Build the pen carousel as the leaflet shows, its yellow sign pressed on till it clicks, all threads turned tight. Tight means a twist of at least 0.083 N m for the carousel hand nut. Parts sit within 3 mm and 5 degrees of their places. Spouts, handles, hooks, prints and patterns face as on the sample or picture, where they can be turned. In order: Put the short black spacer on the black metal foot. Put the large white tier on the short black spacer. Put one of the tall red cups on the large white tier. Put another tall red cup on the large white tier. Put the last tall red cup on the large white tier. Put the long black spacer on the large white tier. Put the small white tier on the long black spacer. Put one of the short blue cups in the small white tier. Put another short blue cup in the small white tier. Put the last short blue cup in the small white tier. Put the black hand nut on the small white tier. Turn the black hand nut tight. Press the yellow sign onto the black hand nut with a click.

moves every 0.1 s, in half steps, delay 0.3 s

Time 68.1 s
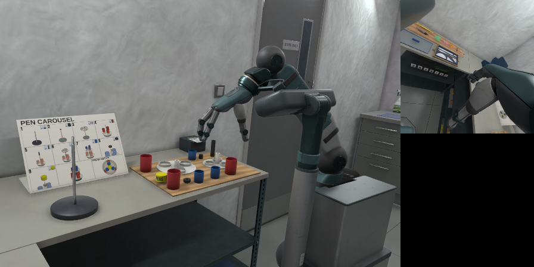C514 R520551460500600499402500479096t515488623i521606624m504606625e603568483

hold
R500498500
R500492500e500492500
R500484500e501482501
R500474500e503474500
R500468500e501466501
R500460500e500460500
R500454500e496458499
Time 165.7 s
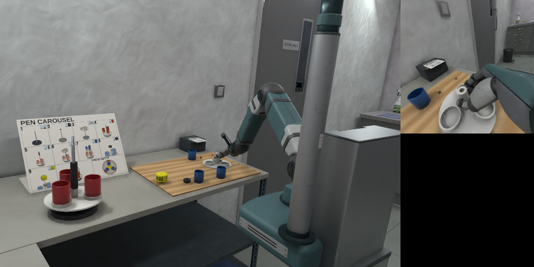C514 R535626655434561543554500584022t515527625i521562626m504564626e570531549

Rt501510498i500492498m500498499
R500496500t501519496i499488497m500498498
R500486500
R497470497m500496498
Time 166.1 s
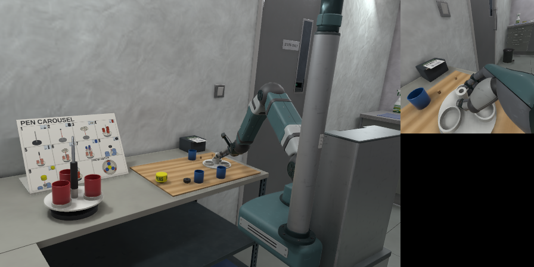C514 R535626655434561543554500584020t515525624i521561625m504559626e570531549

R489454489500498500500t502516496i500488496
R479444479500496500500t503517495i500487495m501495497
R463438463500492500500t503519494i499486495m501494497
R450438448500490500500t503521493i499485494
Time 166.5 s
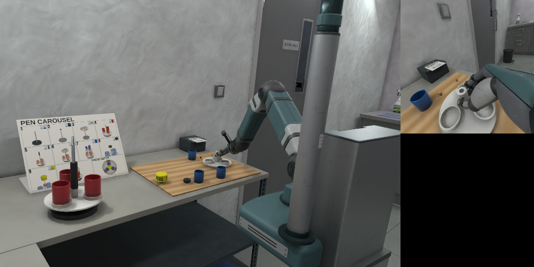C514 R535621655434561543554500584017t514528625i521560626m504560626e570529548

R438440438500488500500
R432446432500486500500
R426450429500484500500
R425452428500484500500
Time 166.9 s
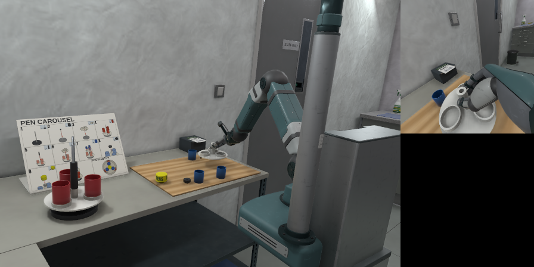C514 R526609646431561539549500587017t514528625i522560626m504560625e569519540

R425456428499484501500
R424458427499484501500
R424460427500482500500
R422460425499482499500
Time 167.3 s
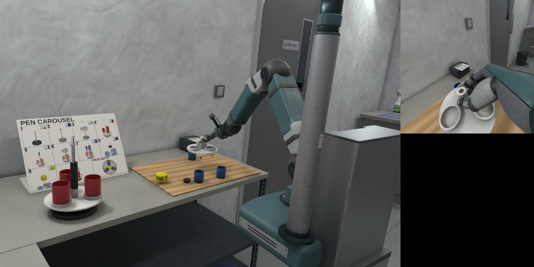C514 R511598631428561531539499592017t514528624i522559626m504560625e566510529

R422462425499482499500
R422462425500482500500t504521494
R424464424500482500500
R424464424500480500500
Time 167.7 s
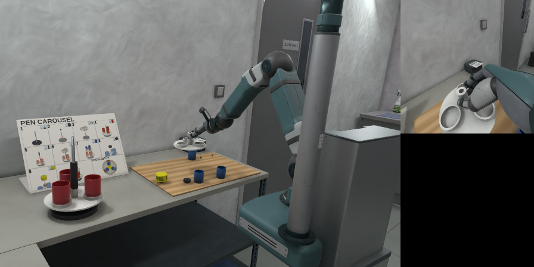C514 R496589615424562521527500596017t514528624i522559626m504560625e564504518

R422466425500480500500
R421464424499480501500
R422464422499480501500
R424464424500480500500
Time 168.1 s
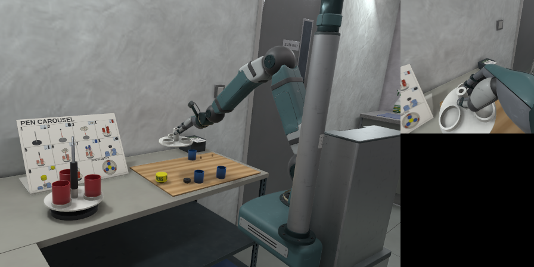C514 R480582599422562511514500599017t515528625i522559626m504560625e563500510

R422464425500480500500
R422466425500480500500
R422466422499480501500
R422464422499482501500
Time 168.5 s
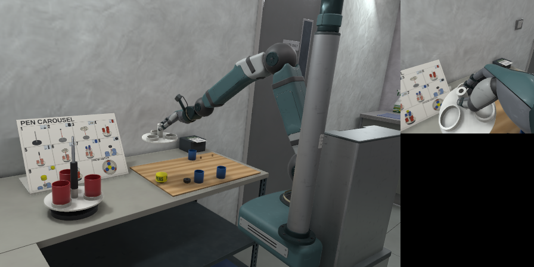C514 R464575583422562500500500600017t515528625i522559626m504559625e562498503

R424466424499482501500t504522493i498485494m500495498
R424468424501482501500
R422468422501480501500
R424468421500482500500
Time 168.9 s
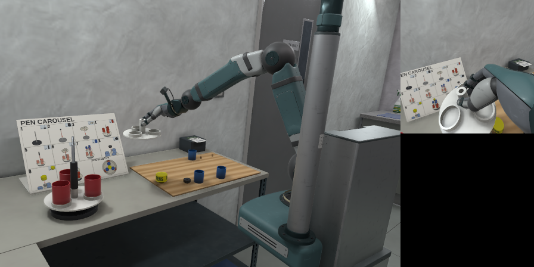C514 R447567567422562489486500599017t515528625i522559626m504559625e559498499

R425470422500482500500
R422472422500482500500
R422474422499484501500
R422474422499484501500
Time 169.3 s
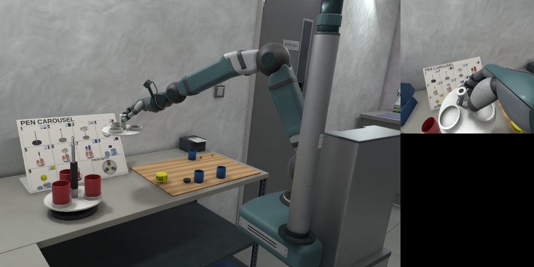C514 R431561550424562478473500596017t516528625i522559626m504559625e555499496

R425478422500484500500
R426484424500484500500
R433494431500486503500
R443500441500488503500
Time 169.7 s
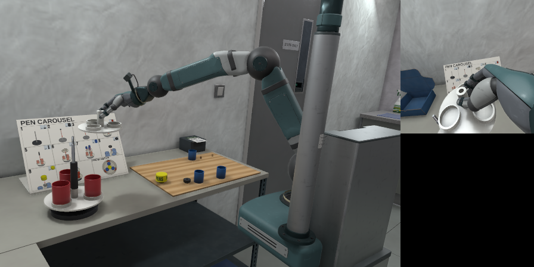C514 R415555534428562469461500592017t516528625i522559626m504559625e547502494

R458506455499492501500
R470508470500494500500
R484506484
hold
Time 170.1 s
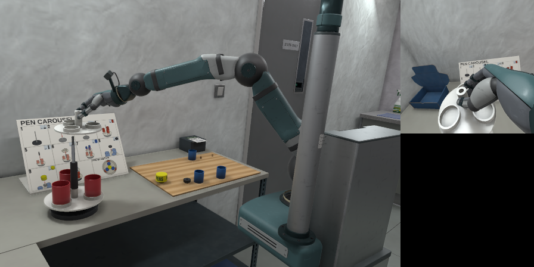C514 R402554520431562463452500588017t516528625i522559626m504559625e538507492

R501498499m500496499
hold
R500502500
R501512501497502500500
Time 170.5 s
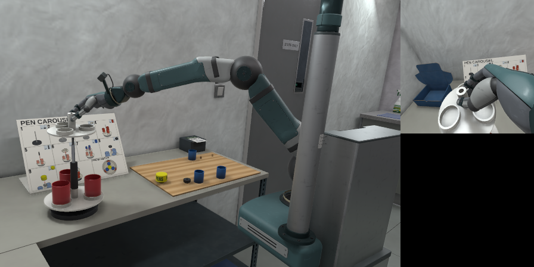C514 R399556517432562461451500587017t516528625i522559626m504559625e535509492

R501524504496502499500
R501524504
R501520501
R501520501
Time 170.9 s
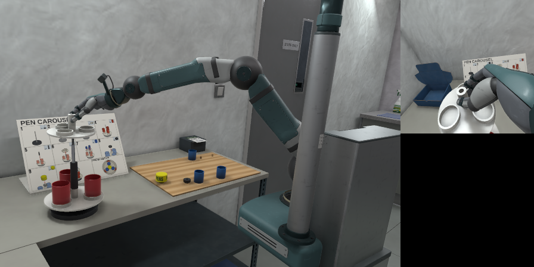C514 R399557517431561461451501587017t516528625i522559626m504559625e535510492

R501524501
R501526501
R501528501
R500528500
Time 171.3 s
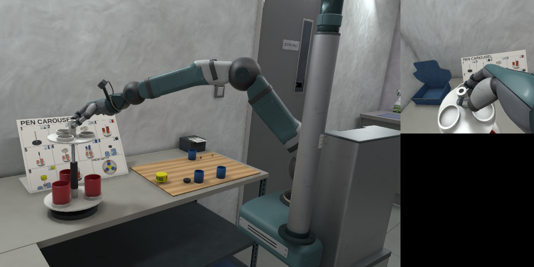C514 R399562517432562461452502588017t516528625i522559626m504559625e534510492

R500528500
R501536499
R503546500
R500550500
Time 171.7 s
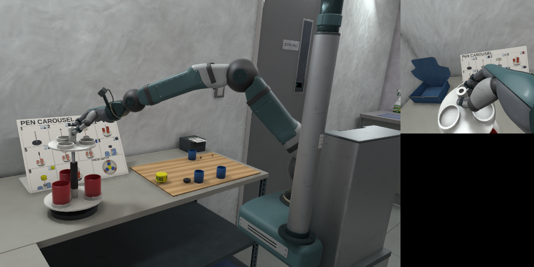C514 R399569517432562461452502588017t516528625i522559626m504559625e532512493

R500550500
R500540500
R501528501
R501514501
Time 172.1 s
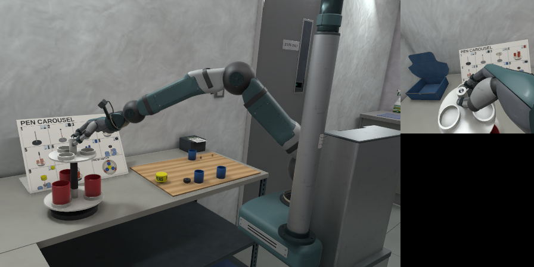C514 R399578517432562461452502587017t516528625i522559626m504559625e530514493

hold
R500502500499500499500
hold
hold
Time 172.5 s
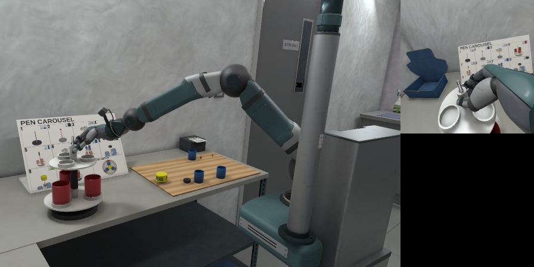C514 R399583518431562461452502588017t516528625i522559626m504559625e528516494

Rt502517496i499488496m500498499
Rt501506499i499496499m500499500
Rt500499500i500501500m500501500
Rt500497500i500503500m500503500
Rt500495500i500505500m500505500
Rt500485499i500519499m500518500
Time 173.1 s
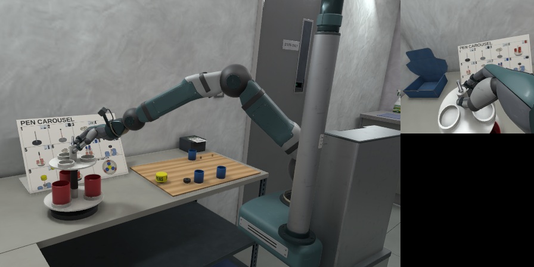C514 R399583517432562461452502588017t516527625i522560626m504559625e528516494

Rt499476499i500528499m500528500
Rt499482500
Rt499491500i499512500
hold
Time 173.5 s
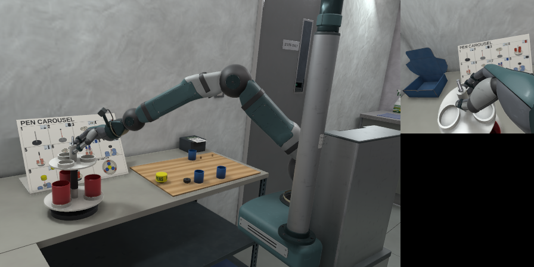C514 R399584517432562461452502588032t516520625i522568626m504567626e528516494

hold
hold
hold
R518492510500502500500
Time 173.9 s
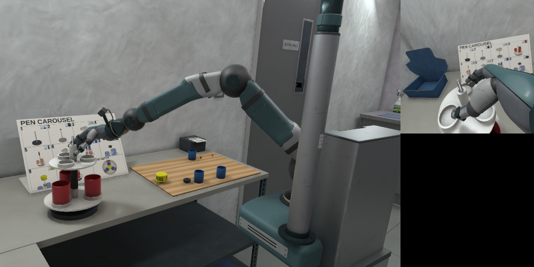C514 R399584517432562461452502588073t515503625i521591626m504590625e528516494

R535484521500504500500
R551482537500508500500
R559488551500510500500
R567494566500514500500
R572498578500516500500
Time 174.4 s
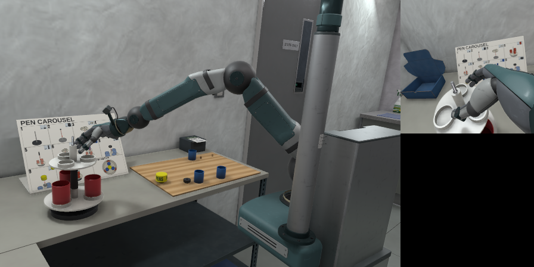C514 R404582521431562462454502589073t515503625i521591626m504590625e531513494

R572502583500516500500
R571506588501518501500
R569508589501518501500
R568510590500518500500
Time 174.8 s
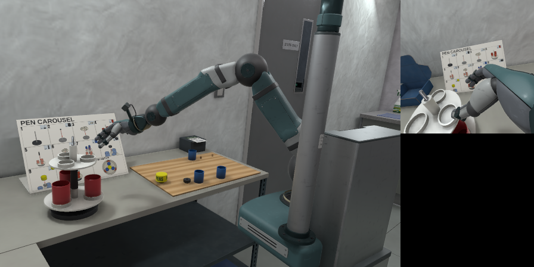C514 R418580535427561470463502593073t515503625i521591626m504590625e539507497

R568512590500520500500
R567514592500520500500
R565516590500520500500
R564516592500520500500
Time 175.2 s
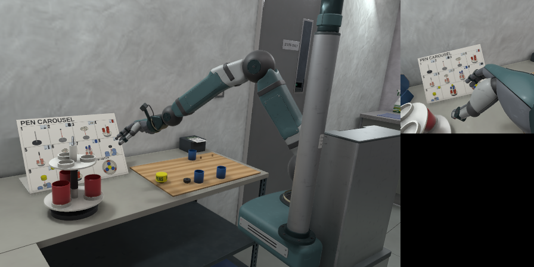C514 R432582554423561480476502597073t515503625i521591626m504590625e546505501

R565516593501520501500
R565516593501520501500
R565518593500520500500
R562516593501518501500
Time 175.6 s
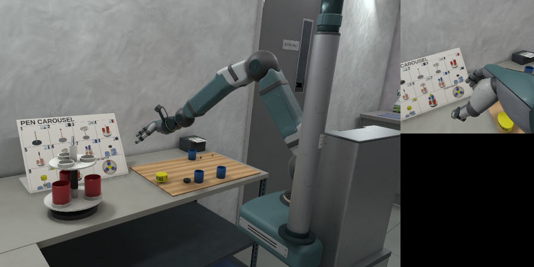C514 R446586574421560491490502599073t515503625i521591626m504590625e549504506

R562518593501518501500
R565518593500518500500
R565518593500518500500
R565518593501518501500
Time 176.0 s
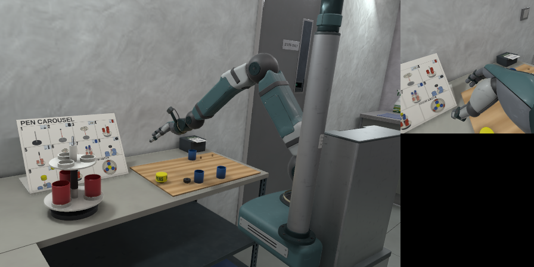C514 R459589593420559502504501600073t515503625i521591626m504590625e551506513

R564520592501518501500
R564520592501518501500
R564520592501516501500
R564522592501516501500
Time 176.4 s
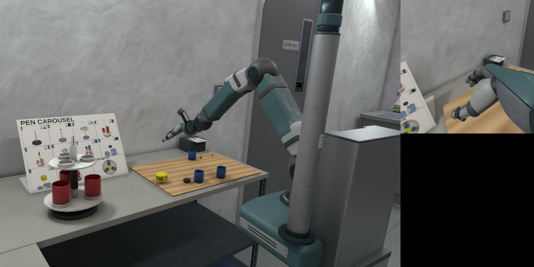C514 R472593613420559513517501599073t515503625i521591626m504590625e553510521

R564524592500516500500
R564526592500516500500
R565528590501516501500
R564530589503514500500
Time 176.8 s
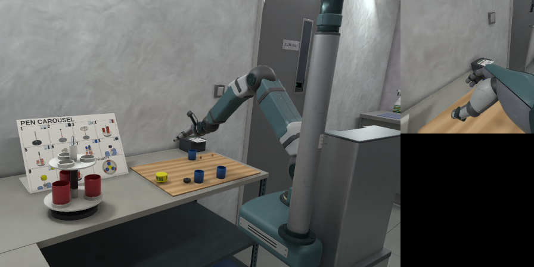C514 R484598633422558523529501596073t515503625i521591626m504590625e555516530

R562536588503514500500
R558542583501514501500
R551546571501512501500
R541548555501508501500
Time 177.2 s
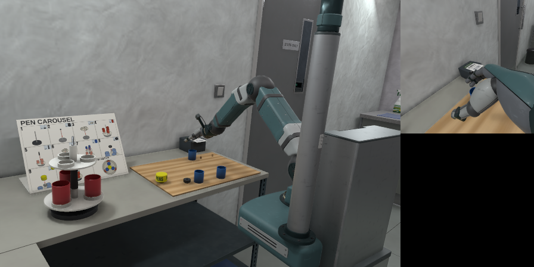C514 R497604652425558531539500592073t515503625i521591626m504590625e557525541

R525546534
R513542516500502500500
R504524504
R503508500
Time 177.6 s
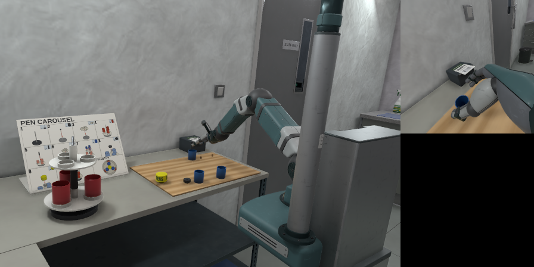C514 R506614666427557537545500589073t515503625i521591626m504590625e559537550

R503500500
hold
R500502500t500503500i500496500m500495500
R492514503
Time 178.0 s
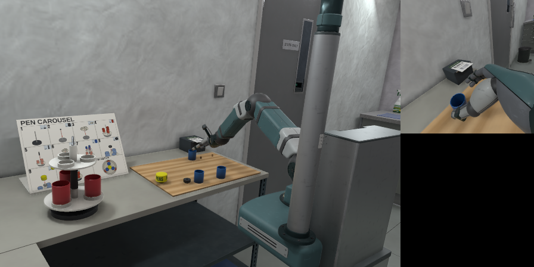C514 R507618667427557537546500589073t515503625i521591626m504590625e559542552

R484526507500498500500t500503500i500496500m500495500
R480534511t500503500i500496500m500495500
R480534511500498500500t500503500i500496500m500495500
R483530508t500503500i500495500m500495500
R487524507t500503500i500495500m500495500
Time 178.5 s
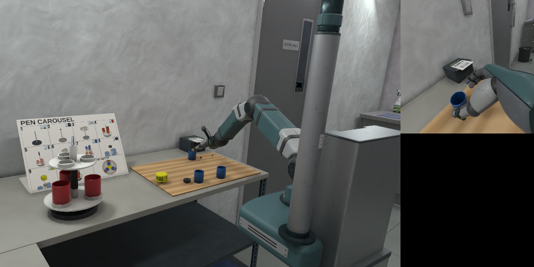C514 R506621668427557537545500589066t515505625i521587626m504585625e558545553

R493514504t500503500i500495500m500495500
R499504501t500503500i500495500m500495500
R501500499501500499500t500504500i500495500m500495500
Rt500504500i500495500m500495500
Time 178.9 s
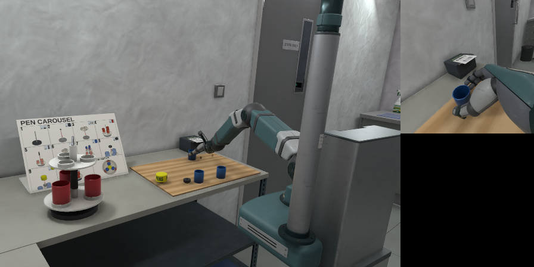C514 R502628670426558536544501590057t515509625i521581626m504579625e556552555

R500500500500500500500t500504500i500494500m500495500
Rt500505500i500494500m500495500
Rt500505500i500494500m500495500
Rt500500499i500497500m500500499
